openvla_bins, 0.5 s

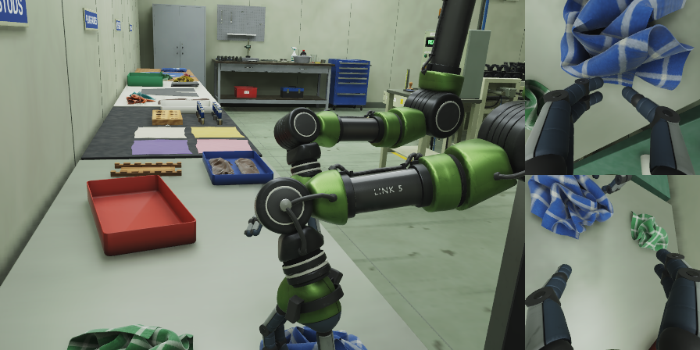R 39 132 853, -38 83 -40, -79 -52 -33, 120, tips 0 -69 146, 12 68 146, -12 68 147. L 44 270 654, -16 91 38, 75 36 -55, 26, tips 0 22 146, 12 -21 146, -12 -21 146. Base. Camera 1316, 4 -96 -29

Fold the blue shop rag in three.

128 128 128 128 128 128 242 128 128 128 128 128 128 128 128 128 126 134 128 122 131 123 53 128 128 128 128 128 128 128 128 128 128 128 128
